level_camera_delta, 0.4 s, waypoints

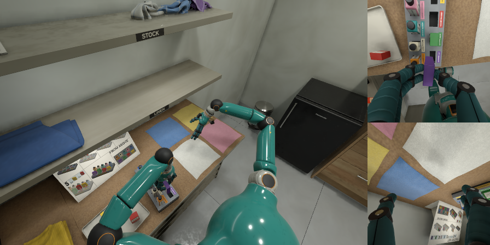R 97 790 748, -52 85 -4, 8 0 -100, 126, tips 0 -75 146, 12 74 147, -12 74 147. L -48 778 361, 1 100 0, 82 -1 58, 15, tips 0 16 145, 12 -16 146, -12 -17 146. Base. Camera 949, 3 70 71, 100 -5 0

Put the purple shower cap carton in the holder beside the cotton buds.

R500500500 L512549510500493500485t500492497i500506498m500505498 B500500500
